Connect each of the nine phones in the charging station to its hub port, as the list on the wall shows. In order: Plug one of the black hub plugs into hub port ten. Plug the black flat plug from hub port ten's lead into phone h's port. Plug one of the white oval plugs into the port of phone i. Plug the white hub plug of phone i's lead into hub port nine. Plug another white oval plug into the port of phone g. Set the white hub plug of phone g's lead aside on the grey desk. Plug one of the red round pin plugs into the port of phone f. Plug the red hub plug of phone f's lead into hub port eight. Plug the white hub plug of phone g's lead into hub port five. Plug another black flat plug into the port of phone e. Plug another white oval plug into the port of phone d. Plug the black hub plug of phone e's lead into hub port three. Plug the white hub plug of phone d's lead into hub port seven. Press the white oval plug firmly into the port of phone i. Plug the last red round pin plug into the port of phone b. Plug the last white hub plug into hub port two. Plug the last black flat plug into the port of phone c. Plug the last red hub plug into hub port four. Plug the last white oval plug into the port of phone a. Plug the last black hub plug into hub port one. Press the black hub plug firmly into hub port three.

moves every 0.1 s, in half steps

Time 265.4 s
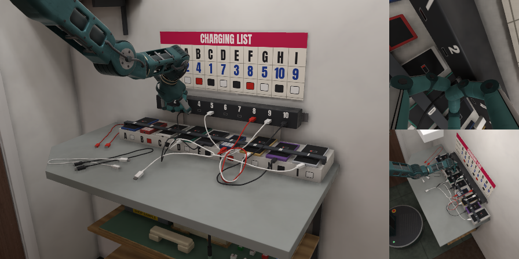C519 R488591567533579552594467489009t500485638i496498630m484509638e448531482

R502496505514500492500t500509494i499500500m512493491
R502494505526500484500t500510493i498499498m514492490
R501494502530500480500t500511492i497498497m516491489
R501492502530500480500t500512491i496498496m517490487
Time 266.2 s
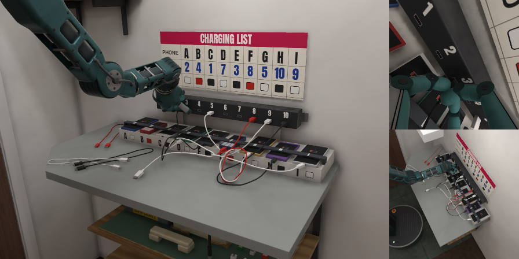C519 R488589568544559568588457481014t500485638i490494625m484509638e441543471

R503500503
Rt500515489m520488485
hold
hold
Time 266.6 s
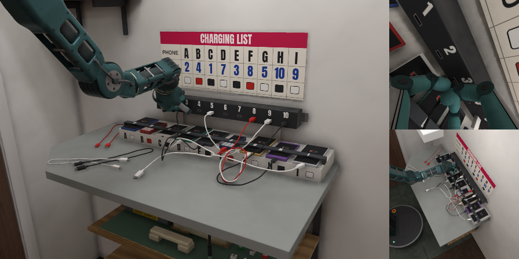C519 R488589568544558568588457480014t500485638i490494625m484509638e441543471

hold
hold
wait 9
Rt500516488i498499498m522487482
R504500505t500518487i496498497m523486481
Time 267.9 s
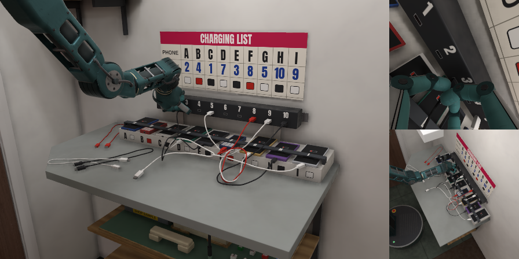C519 R488589568544558568588457480014t500485638i490494625m484510638e441543471

R505500507m524486480
R507500510
R509500511
R510498513
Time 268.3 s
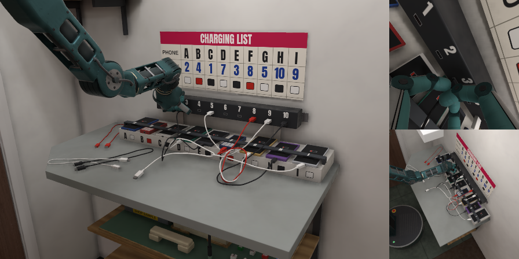C519 R488589568543559568588457481015t500486638i488493625m483510638e441542472

R511498515
R512498517
R512498517
R512498517
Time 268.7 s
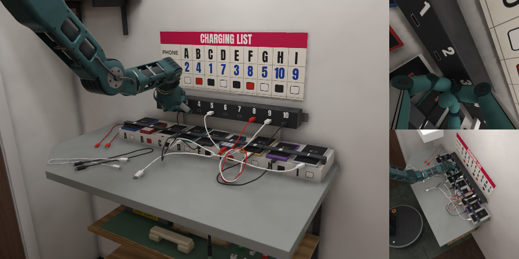C519 R489589569543559568588457481016t500486638i487492623m483510638e442541473

R512498517
hold
hold
hold
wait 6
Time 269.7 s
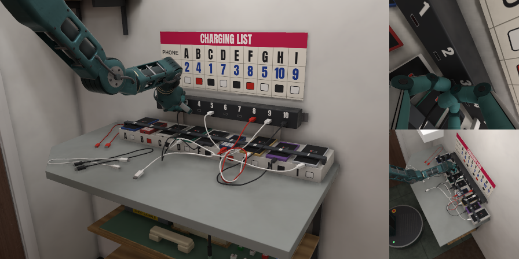C519 R489589569543559568588457481016t500486638i486492623m483510638e442541473

hold
hold
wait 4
R511500515
R511502515
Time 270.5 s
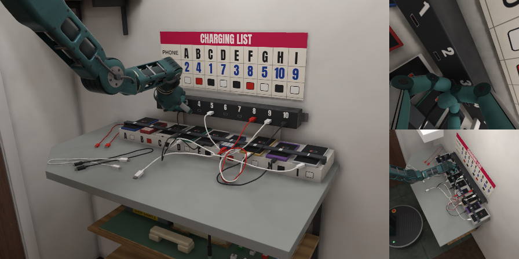C519 R489589569543559568588457481017t500486638i486492623m483510638e442541473

hold
R512502517
hold
R508498514
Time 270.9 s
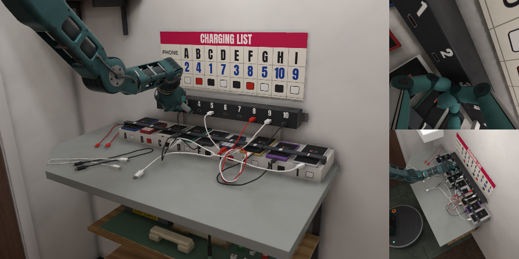C519 R489590570544559568588457481017t500486638i486492622m483510638e442540474

R507496512
R507496510
R507494510
R507496510
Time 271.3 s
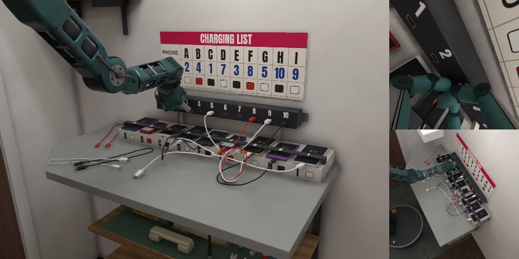C519 R489589570543559568588457481017t500486638i486492622m483510638e443540474

R505498511
hold
hold
R503498507504500498500t500516488i503502503m523487482
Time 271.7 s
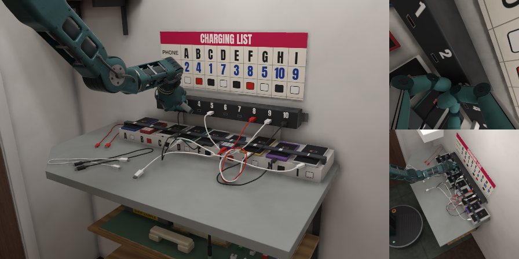C519 R489589570543559568588457481017t500486638i486492622m483510638e443540474

R500498504505500498500t500508493i514508509m514492489
R499498503505500496500t500499497i525515513m504498496
R499500503505500496500t500495499i528516512m500500498
R498500501t500495499
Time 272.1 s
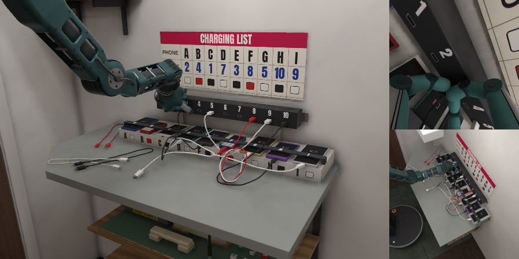C519 R489590570545556570587456479007t500484636i499500628m484509637e441542472

R498494501504500498500t500495500i524514510
R499494503t500498500i522513509m500500499
R496506495i514508505
R498504495t500501500
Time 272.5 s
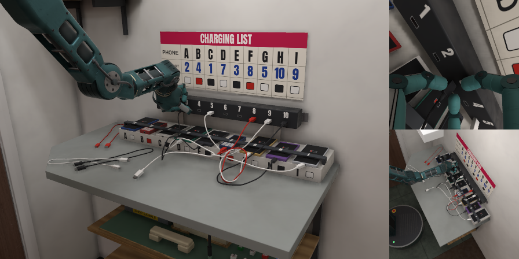C519 R488589569545554571587455478025t500480637i520511635m483510636e440544470

R499502492i506504504
R498502495i504502504m500500501
Ri501500503
Ri499499501
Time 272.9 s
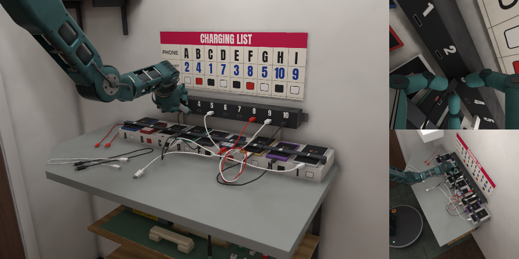C519 R488589567545554571587455478027t500481636i524514639m483510636e439545469

Ri497498500
Ri496498499
Ri496498499
R499498498i496498498
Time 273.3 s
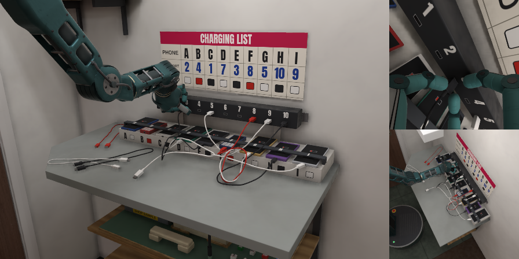C519 R488589568545554571587456479024t500481636i520512638m484509636e439544469

R497490493i497498498
R495480489501502502500
R492470486
R494470485499494498500
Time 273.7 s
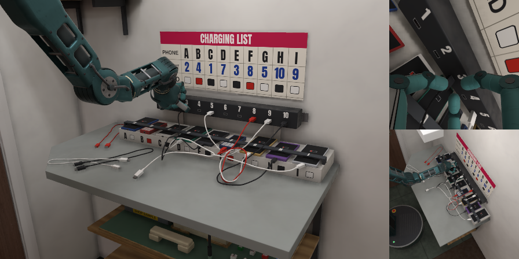C519 R487585566545555570587456478022t500481636i517510637m483510637e438546467

R497482484496480495500
R501488482494464492500
R503488477493450488500
R500492470489440485500
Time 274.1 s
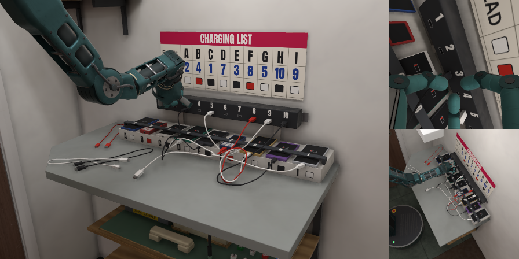C519 R486582561530555578587450502022t500481636i517510637m483510637e442545466

R499492463489434485500
R498496461491432484500
R497500460492432482500
R495504459492430482500
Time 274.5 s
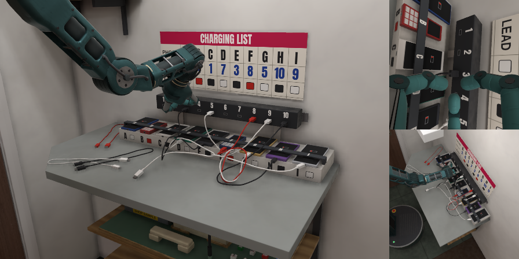C519 R484581553497559581568442545022t500481636i517510637m483510637e451539468

R495508459492430482500
R495510459492432482500
R492512458492432482500
R491514454492432482500
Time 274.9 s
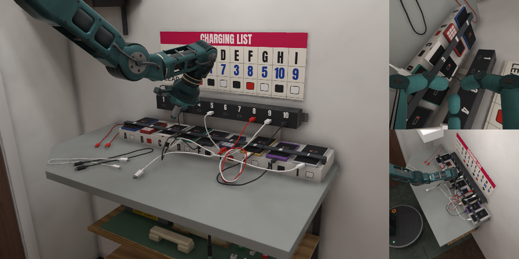C519 R482583543466565568528438574022t500481636i517510637m483510637e458531473

R488514453490432483500
R487516451488432483500
R484516450486432484500
R482518449482432484500
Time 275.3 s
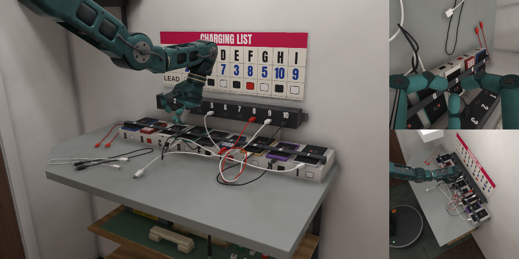C519 R479587532447575539480444580022t500481636i517510637m483510637e459526477

R483522451480432485500
R481530452477432484500
R482538453477434484500
R484542459478440486500
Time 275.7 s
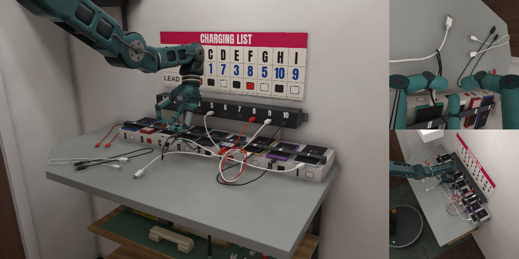C519 R475593520446584499437461567022t500481636i517510637m483510637e454527482

R487540466481446487500
R491534475486458489500
R494526481490470491500
R497516488493480494500
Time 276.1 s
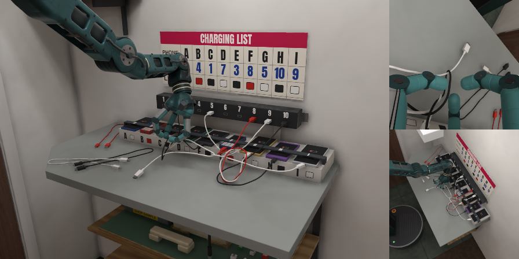C519 R474601513458586473415473546022t500481636i517510637m483510637e447529484

hold
R499502498
hold
hold
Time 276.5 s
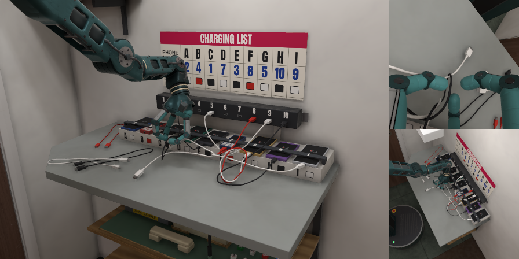C519 R473602512460587470413475543022t500481636i517510637m483510637e446530484

R478510499501494497500
R455518496502484495500
R432524491504478494500
R422526486506476493500
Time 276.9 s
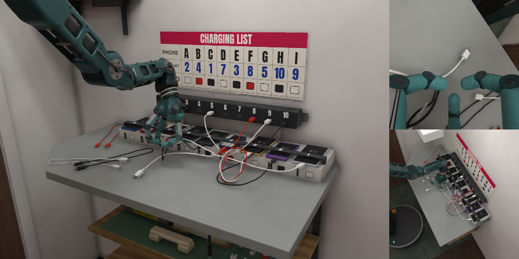C519 R467604512465588468410477536022t500481636i517510637m483510637e438539478

R433522486507478495500
R451516489507484495500
R475508493504492498500
hold
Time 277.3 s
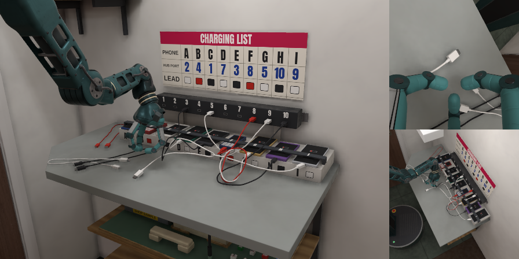C519 R454609509474591468404480521022t500481636i517510637m483510637e428547470

hold
hold
hold
R496508482t500498500i501501500m498501500
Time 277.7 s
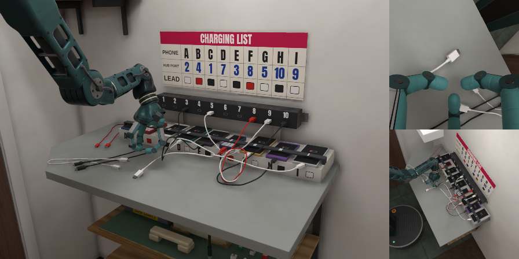C519 R454609509473591468405479521022t500481636i517510637m483510637e428547470

R495516463
R493526450498500501500
R493534450497500503500
R494540461497500503500
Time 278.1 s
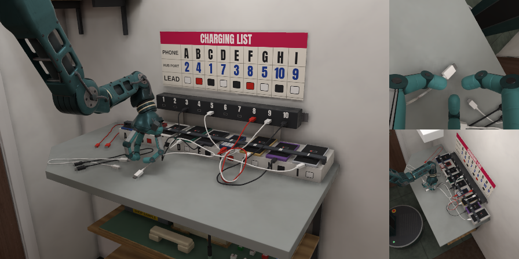C519 R453613501472590467405479521026t500479636i518511637m482510637e426552463

R497540477496500502500
R500534489
R501524497t500503500i497498500m503498500
R500514500t500505500i495497500m505497500
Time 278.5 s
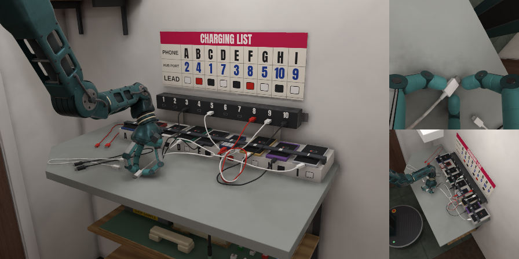C519 R453621496471589465405478522025t500479636i518510637m482510637e426552462

Rt500505500
Rt500504500i495497500m505497500
Rt500499500i495497500m500500499
Ri495497500
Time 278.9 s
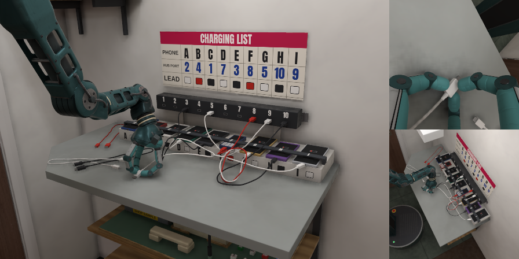C519 R452622496471589465405478522015t500483637i512507637m485508638e426552462

Ri495497500
Ri495497500
Ri495497500
Rt500502499i499499498m501499499
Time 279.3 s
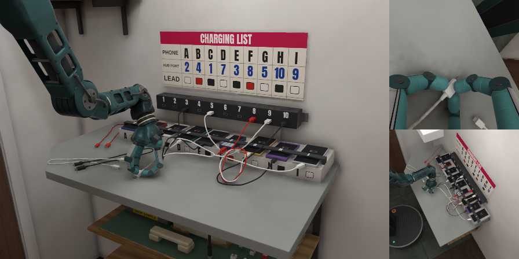C519 R452622496471589465405478522013t500481637i507504637m485509636e426552462

Ri499500498m502499499
Rt500503499m503498499
hold
hold
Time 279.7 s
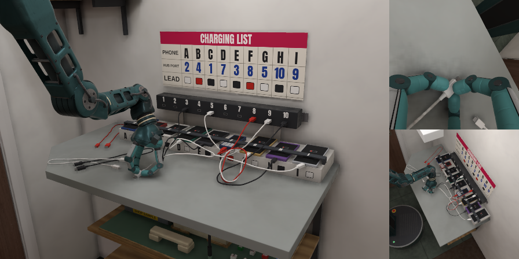C519 R452622496471589465405478522011t500482637i506503635m485509637e426552462

hold
R500502500499500503500
R503506501495500504500
R503506503493500505500
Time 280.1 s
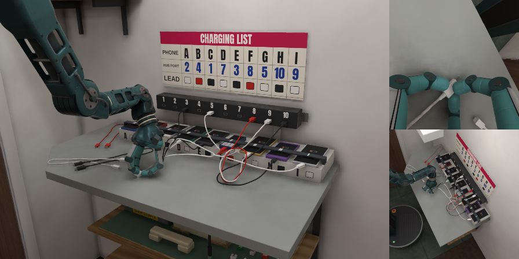C519 R453622496470588464405477522011t500482637i506503635m485509637e427551463

R502506504493500505500
R501504502
hold
hold
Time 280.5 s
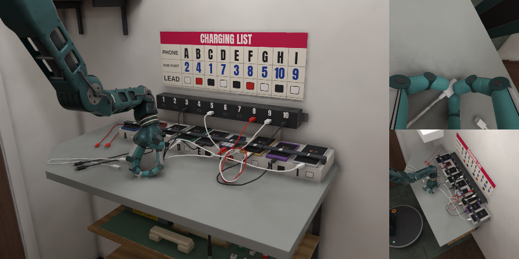C519 R453623497468587462406475523011t500482637i506504635m485509637e428550466

Rt500504498i497498499m505497497
Rt500507496i493496496m509495494
Rt500510494i490494492m513493490
Ri491495493
Rt500510493i496498498
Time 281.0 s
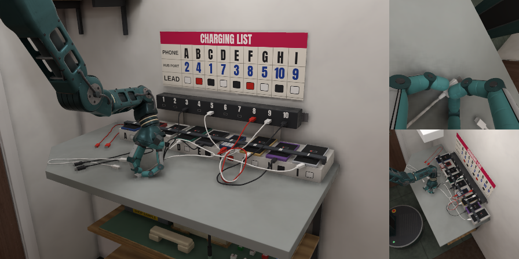C519 R453623497468587462406475522008t500483637i498499629m485509637e428550466

Ri498499499
hold
R501504502
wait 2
R500498500
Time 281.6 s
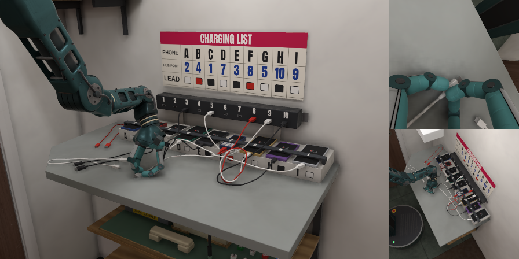C519 R453623497468587462406475522009t500483637i497498628m485509637e428550466

R500492500
R500478500t500508495i502501502m512493492
R500468500t500507496i503502504m510494493
R499462498i503502503
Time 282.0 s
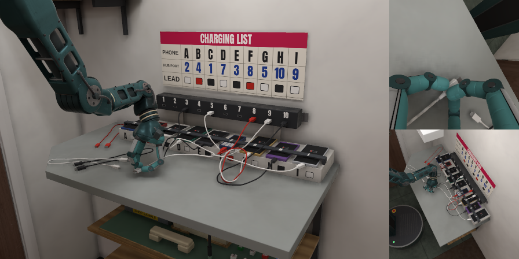C519 R453619497468587462406475523008t500483637i498499629m485509637e427550464

R499462498
R500476500i501501501
R500492500
hold
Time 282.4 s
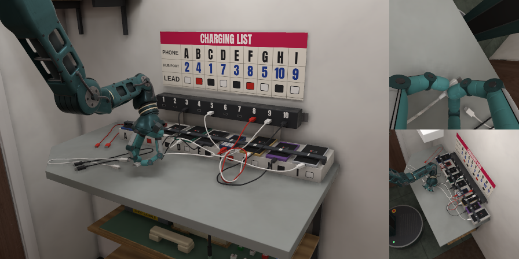C519 R453613497468587462406475523007t500483637i499499630m485509637e427551463

hold
hold
R500498500
Re499514498
Re499528498
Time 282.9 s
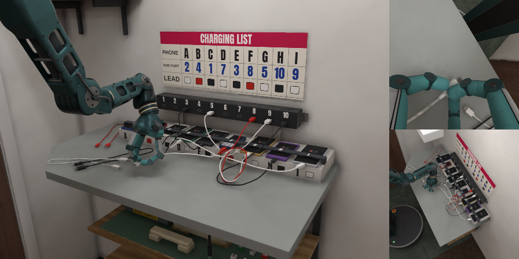C519 R453613497468587462406475523007t500483637i499499630m485509637e427552464

Ri499500500m510495493e499536498
Re500534500
Re500534500
R500500500e501530502
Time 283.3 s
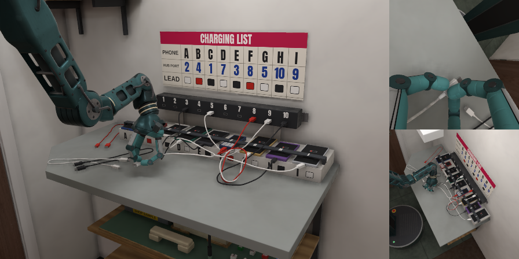C519 R453613497468587462406475523007t500483637i499499630m485509637e427559463

Re501524502
Rm510495493
Ri499500499m510496493
Rt500506496i499500499m510496493
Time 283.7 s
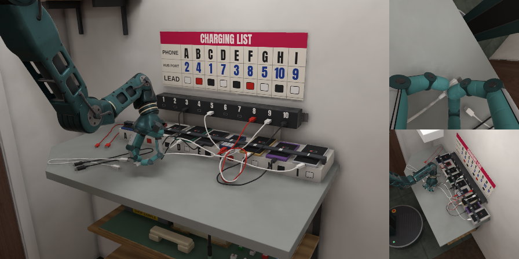C519 R453613497468587462406475523007t500483637i499499630m485509637e427563463

R500502500i499500499m511496493
Rt500505497i503502503m509497494
Rt500504498i504502504m508497495
R503500501m508497495
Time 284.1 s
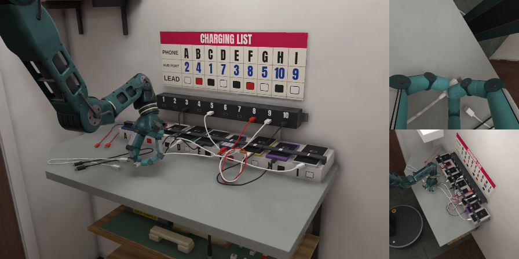C519 R453613497468587462406475523006t500483637i500500631m485509637e427562463

R514496502507508501500t500505497i501501501m508497495
R530490504514518502500i498499499m509497494
R548482505521528504500t500507496i497498497m510496493
R560478506528536503500m510496493
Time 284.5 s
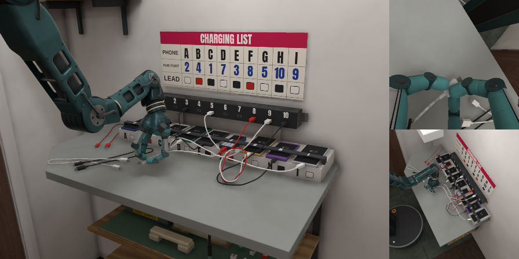C519 R459611498462589474410471532006t500483637i500500631m485509637e431562462

R567478508530542504500m511496493
R565480508530544504500t500505497i502501502m509497494
R560480506529544507500t500504497i504502503m508498495
R555480506527546508500m508498495
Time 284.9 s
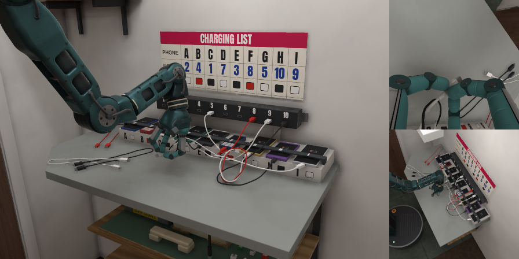C519 R472607501456589508425458551006t500483637i500500631m485509637e439561459

R551482506525548507500m508498495
R549484507523548507500m507498495
R544484507524548509500t500504498m507498495
R544484505523548512500m507498496
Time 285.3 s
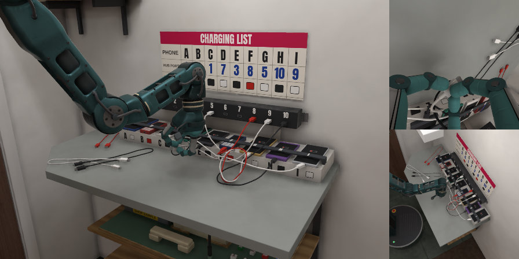C519 R482603503458584536446445564008t500482637i502501632m485509637e445560454

R542484506521548513500m507498496
R541482508519550513500m507498496
R539482509517550514500m507498496
R537482510515548515500m507498496
